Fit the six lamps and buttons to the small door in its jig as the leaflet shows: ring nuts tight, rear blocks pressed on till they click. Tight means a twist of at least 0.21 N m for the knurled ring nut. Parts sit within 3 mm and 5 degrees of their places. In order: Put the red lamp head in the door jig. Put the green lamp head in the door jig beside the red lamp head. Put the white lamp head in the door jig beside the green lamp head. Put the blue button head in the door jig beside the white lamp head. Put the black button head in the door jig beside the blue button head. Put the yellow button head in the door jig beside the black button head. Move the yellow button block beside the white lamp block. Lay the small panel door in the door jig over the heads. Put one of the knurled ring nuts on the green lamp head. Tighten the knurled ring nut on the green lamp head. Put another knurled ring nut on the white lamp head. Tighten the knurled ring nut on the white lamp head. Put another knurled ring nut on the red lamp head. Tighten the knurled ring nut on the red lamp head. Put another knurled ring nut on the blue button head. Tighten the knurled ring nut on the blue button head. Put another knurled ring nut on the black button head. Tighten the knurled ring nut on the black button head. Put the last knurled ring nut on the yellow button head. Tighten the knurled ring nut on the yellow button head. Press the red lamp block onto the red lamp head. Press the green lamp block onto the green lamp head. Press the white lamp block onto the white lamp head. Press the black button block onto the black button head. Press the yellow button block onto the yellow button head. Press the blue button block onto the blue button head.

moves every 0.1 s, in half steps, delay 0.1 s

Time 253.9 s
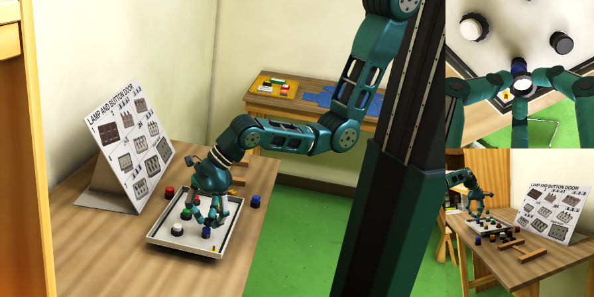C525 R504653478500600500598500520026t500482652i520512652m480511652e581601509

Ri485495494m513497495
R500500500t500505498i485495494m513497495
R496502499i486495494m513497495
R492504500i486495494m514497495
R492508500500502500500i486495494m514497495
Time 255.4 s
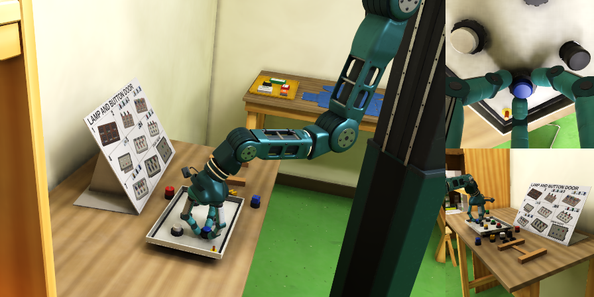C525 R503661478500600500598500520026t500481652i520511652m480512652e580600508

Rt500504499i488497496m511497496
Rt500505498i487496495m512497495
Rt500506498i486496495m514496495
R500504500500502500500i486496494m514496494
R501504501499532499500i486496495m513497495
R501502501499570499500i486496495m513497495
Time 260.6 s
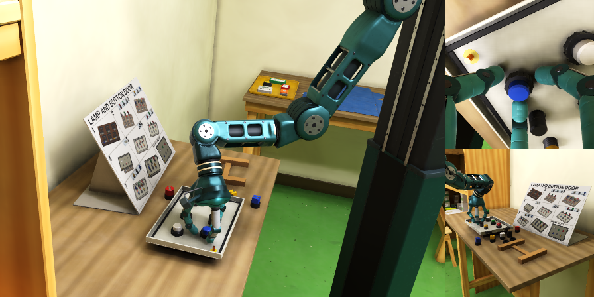C525 R503663478499600499452500588038t500472653i524514652m476514652e559592508

R500500500501386499500
R500500500501386499500
R499498499500386500500
R499498499500386500500
R500500500501388501500
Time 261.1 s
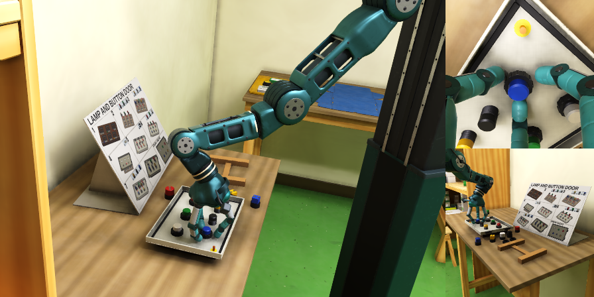C525 R503663478500600499400500499038t500472652i524514652m477513652e544580498

R500500500501388501500
R500500500501386501500
R500500500500386503500
R500500497500386503500
R501500499500386503500
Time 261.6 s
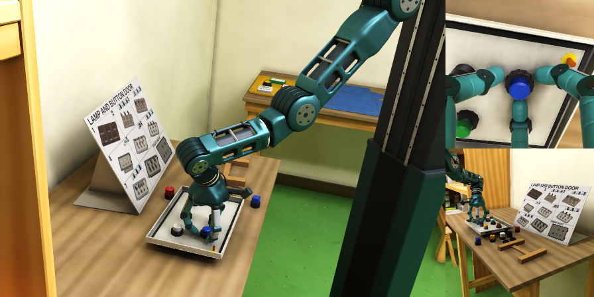C525 R503662478501600499452499412038t500472652i524514652m477513652e550583492

R500502500500386503500
R500502500500386503500
R500500500500386503500
R500500500500386503500
R500500500499386501500
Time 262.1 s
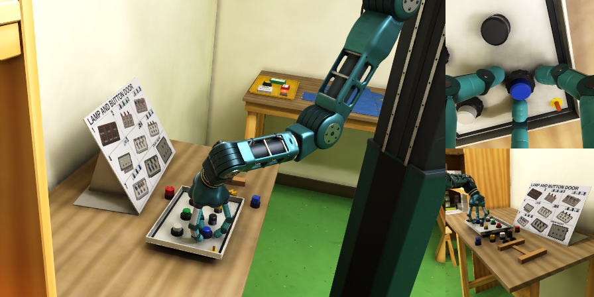C525 R503663478501600500554499416038t500472652i524514652m477513652e568595498

R500500500499386501500
R500500500497390503500
R500500500496398502500
R499500499497418503500
R499500499497454503500
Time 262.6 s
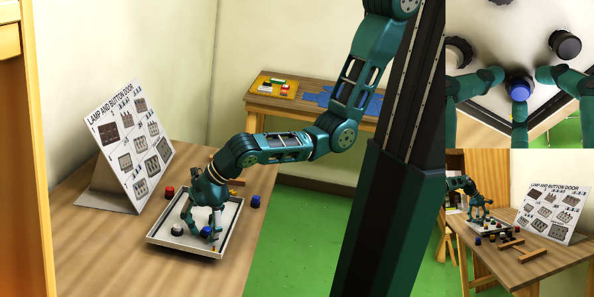C525 R504663478501600500600499503038t500472652i524514652m477513652e580600507

hold
hold
R500500500500500500500
hold
Rt500504500i497498500m503499500
R501502501t500505500i496498500m503498500
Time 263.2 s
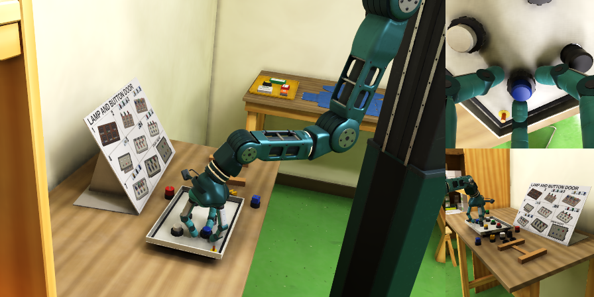C525 R503663478500600500597500524038t500472652i524514652m477513652e581601509

Rt500505500m504498500
R501502501500502500500t500505500i496498500m504498500
Rt500505500i496498500m504498500
R501500501500502500500t500501500i499499500m499500500
R500500500500514500500t500504498i495497498m505497498
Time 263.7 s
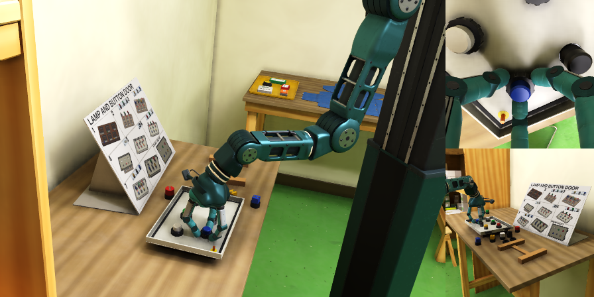C525 R503663478500600500597500523026t500479653i519511652m481511652e581601509

R500502500500548500500t500510496i489494495m512493495
R500500500500580497500t500514493i483490491m517490491
R500500500500598497500t500513494i485491492m515491492
R500500500500608500500
R499500499501614501500
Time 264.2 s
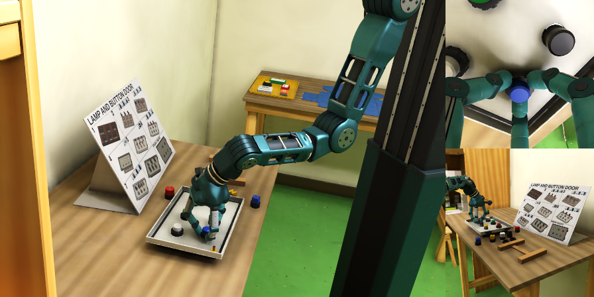C525 R504663478501600499596499471019t500482651i515509651m484509651e578599505

R499500499501614499500
R499500499501614499500
R499500499501614499500t500511495
R499500499499612499500
R497498500499614499500
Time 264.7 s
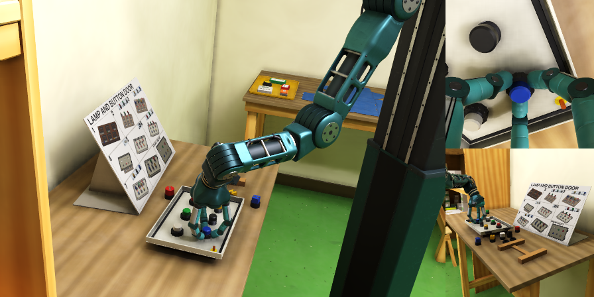C525 R504663478500600500521500402019t500483651i515509651m484509651e563592495

R497498500500614497500
R497500500500614497500
R497500500499614499500
R497498500499614499500
R497498500499614499500
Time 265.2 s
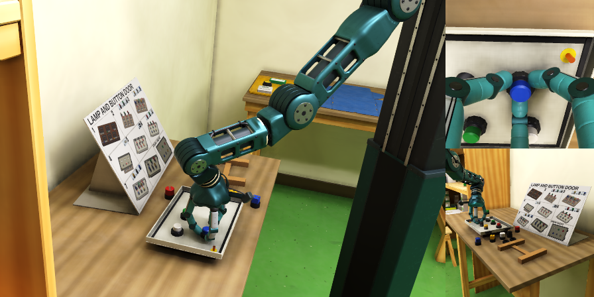C525 R504663478500600501425500434019t500483651i516509651m485509651e546580492

R497500500497614500500
R497500500496616502500
R499500501496616502500
R497500500496616502500
R497500500497616500500
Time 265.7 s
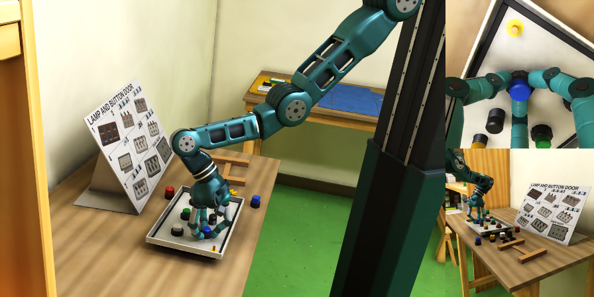C525 R504663479500600501406500534019t500482652i516509651m485508651e547584501

R499500499497616500500
R497500500497614503500
R497500500497614503500
R499500501497616503500
R500500500499616501500t500513494
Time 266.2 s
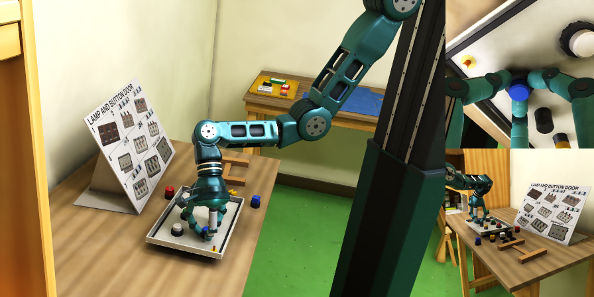C525 R504663479501600501485500599019t500481652i516509651m485509651e564595509

R500500500500616503500
R497500500500608503500
R499500501499600504500
R497500500499580504500
R497500500499542504500
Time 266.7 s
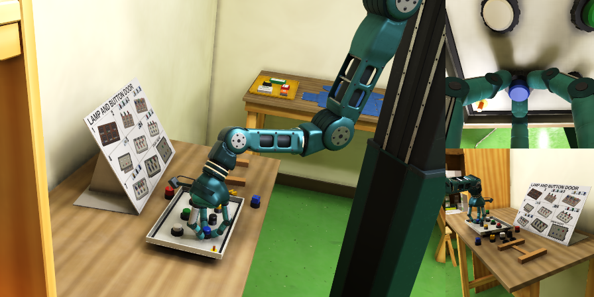C525 R504663479501600500576499565019t500481652i515509651m485509651e579600510

hold
hold
R497498500t500511495i488493494m512493494
R500496500500498500500t500504498i495497498m505497498
R500496500t500500499i499500500m501500500
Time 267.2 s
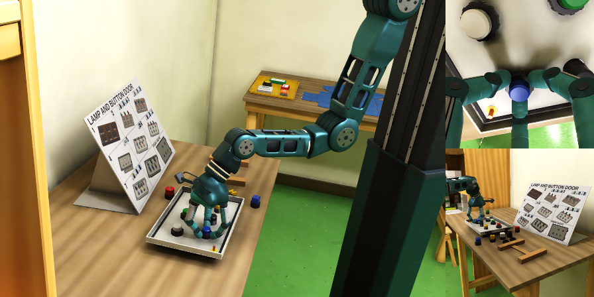C525 R504663478500600499587500550022t500480652i517510652m483510651e581601510

Rt500500499i500500499m500500499
R499498501500498500500t500500499i500500499m500500499
R499498499500492500500t500500499i500500499m500500499
R500498500500462500500t500496499i503502499m497502499
R500498500500426500500t500495500i504502500m496502500
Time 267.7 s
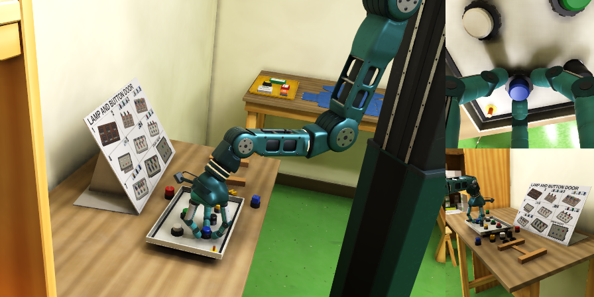C525 R504662478500600499585500553029t500477652i519511652m480511652e581601510

R499500501500406500500i504503500m495503500
R497500500500398500500m498501501
R499500499500394500500i501501501
R497500500499394501500t500501500
R499502501500394500500
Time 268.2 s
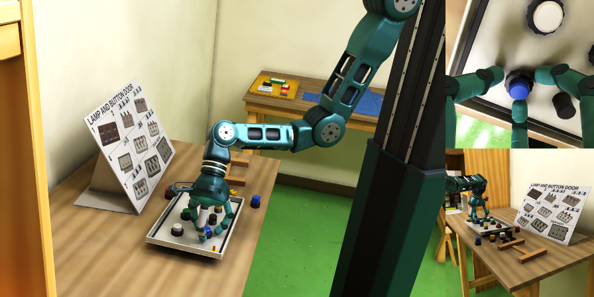C525 R504662478500600500517500599039t500472652i524514652m476514652e571598510

R500500500500394500500
R500500500500394500500
R500500500501394499500
R499500499501394499500
R499500499501394499500
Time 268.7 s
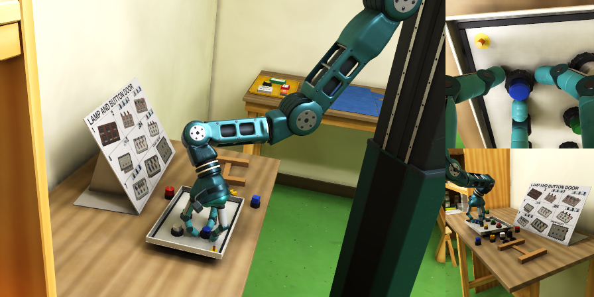C525 R504662478499600499426500567037t500473652i524514653m478513652e553589506

R500500500501394499500
R500500500501394499500
R501498499500394500500
R500498497500394500500
R501500499500394500500
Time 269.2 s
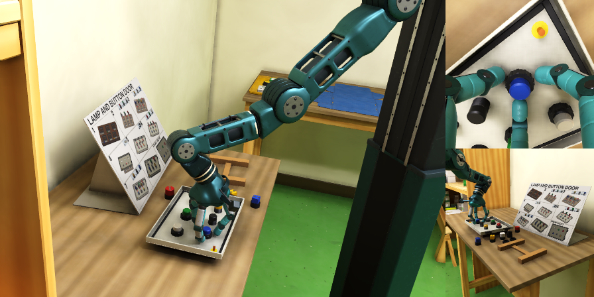C525 R503663479500600499404500474037t500473652i524514653m477513652e543579496

R500500500500396500500
R501502501501426501500
R500500500501468501500
hold
hold
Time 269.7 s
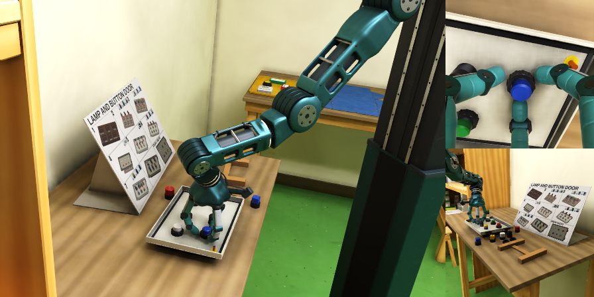C525 R504663479501600500446500416037t500473652i524514653m477513652e549582492

R499502499t500501500i499499500
R500504497499502501500t500505500i495497500m504498500
hold
Rt500505500i495497500
R500502500500502500500t500505500i495497500m504498500
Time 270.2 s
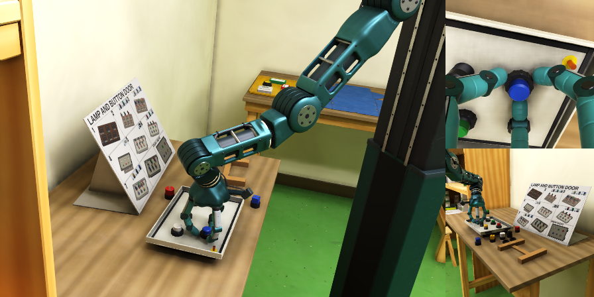C525 R503663478500600499446500416031t500477652i521512653m479512652e549582491

R500502500500510500500t500501500i499499500m504498500
R499502499500546500500t500499500m504498500
R499502499500584500500m504497500
R500502500500602500500t500505498i494497498m504498498
R500502503499606499500t500510496i488493495m509495495
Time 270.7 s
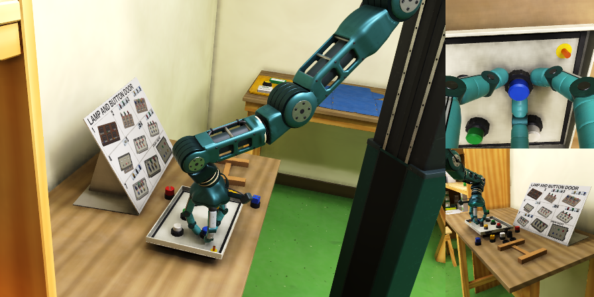C525 R503663478499600500421499439027t500477653i519511653m483510653e545579492

R500502503499606499500t500515494i483490491m514492491
R501502501499606499500i485491491m515492491
R501500501499608499500i486492492m514492492
R500500500500606500500t500512495
R500500500500606500500m514492493
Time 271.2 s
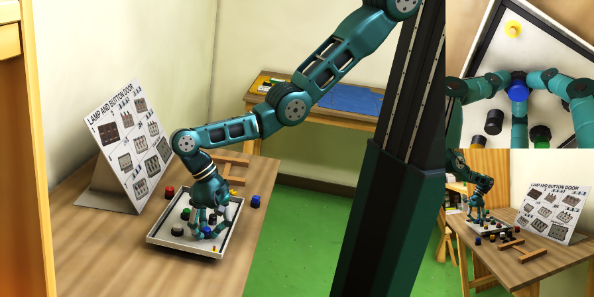C525 R503663478500600500406500534019t500481652i515508651m485509651e547583501

R500500500499606501500
R500502500499606501500
R500502500500606500500
R500502500499606499500
R500502500500606500500i486492492
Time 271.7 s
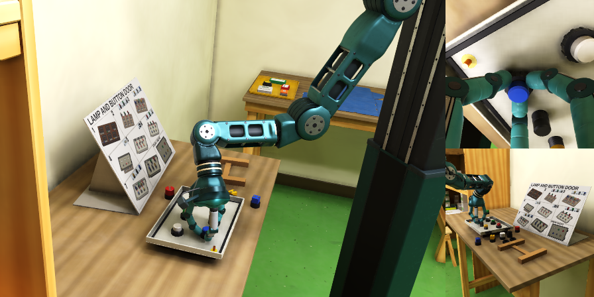C525 R503663478500600500478500598019t500481652i514508651m484509651e563595509

R501502499500606500500
R501502499500604500500t500512495
R501502499501600501500
R501502499501596501500
R499500499500566503500
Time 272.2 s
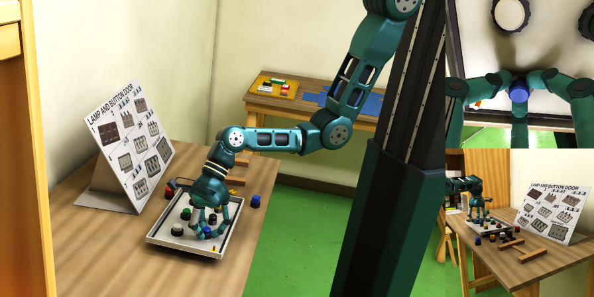C525 R503663478501600500569500572019t500482652i515509651m484509652e578600510

hold
R499500499500506500500
hold
hold
R499500499t500511495i485492493m515492493
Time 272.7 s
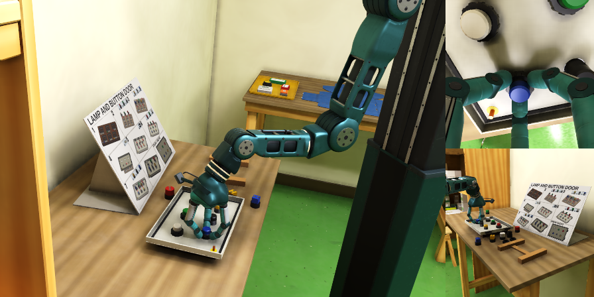C525 R503663478500600499587501549021t500481652i516509652m483510652e581601510

R499498499501498499500t500505498i493496497m507496497
R500498500501496499500t500501500i499500500m501500500
R499498499t500500499i500500499m500500499
Rt500500499i500500499m500500499
R500500500501492501500t500499499i500500499m500500499
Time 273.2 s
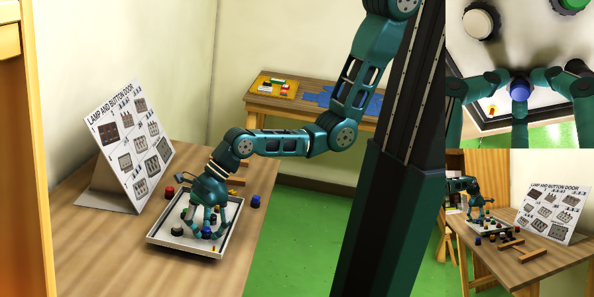C525 R503663478500600499587500550028t500478653i519511653m480512653e581601510

R500500500501460501500t500498499i501501499m499501499
R500500500500424500500t500494499i504502499m496502499
R500500500500404500500t500494500i505503500m495503500
R499500501500394500500t500497500m497502500
R499500501500388500500i501501501
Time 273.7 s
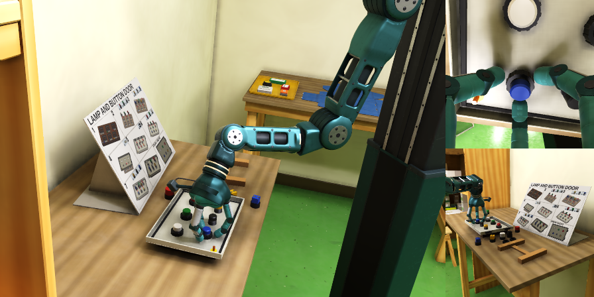C525 R504663478500600500545500589038t500472652i523513652m476514652e577600510

R497500500500386500500m501500500
R500500500500386500500
R500500500501386499500
R499500501501386499500
R499500501501386499500
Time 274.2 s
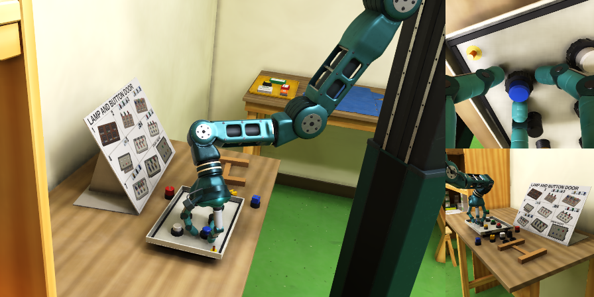C525 R503663478499600500443500582038t500473652i524514653m476514652e559593508

R500500500501388499500
R500500500501388499500
R501498499501388499500
R501498499501388499500
R500500500501386499500
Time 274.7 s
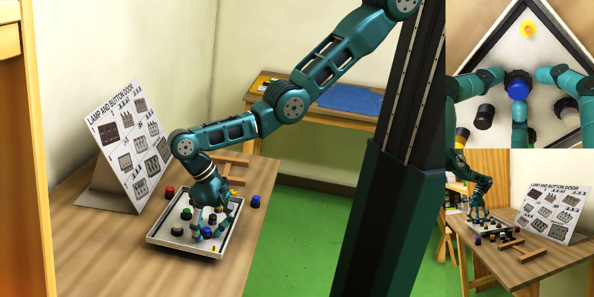C525 R503663478500600499400500491038t500473652i524514653m477513652e544580498

R500500500501386501500
R500500500500388503500
R501500499500388503500
R501500499500386503500
R501502499500386503500
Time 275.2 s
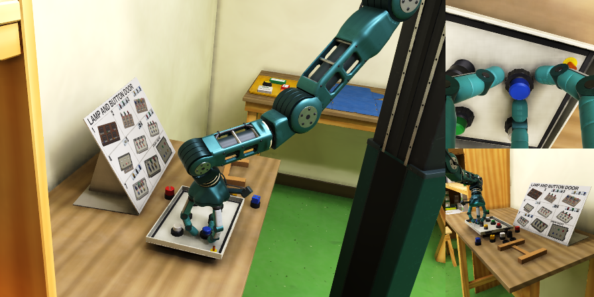C525 R503663478501600499460499408038t500473652i524514653m477513652e550583492

R500502500500388503500
R500500500500388503500
R501500501500386503500
R503502500500386503500
R503502500499388501500
